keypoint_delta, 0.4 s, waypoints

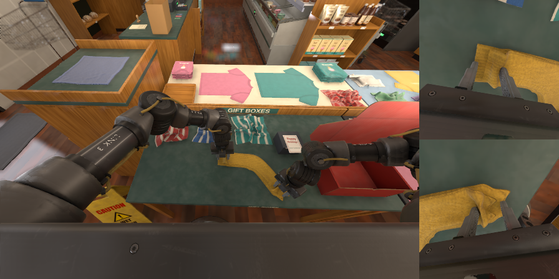R 338 682 193, 0 100 0, 52 0 -85, 44. L 74 680 366, 12 99 -1, 99 -12 -5, 43. Base. Head 0 54. Camera 1502, 0 81 58, 100 0 0

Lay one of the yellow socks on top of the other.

R502502496496498506496502506 L481458500512494502513500501 B500500500 E500500
